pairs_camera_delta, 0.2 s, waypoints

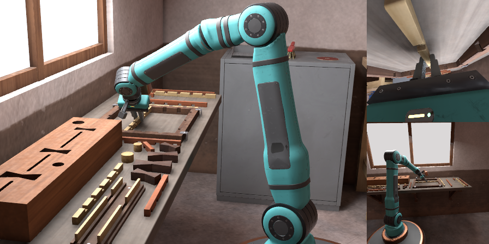R -172 -17 1945, 11 56 82, -98 -6 17, 13. Camera 546, 1 -96 -28

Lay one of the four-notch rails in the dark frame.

position x=+0 y=+2 z=+1 rotation rx=-0.5 ry=+0.0 rz=+0.1 grip=+15
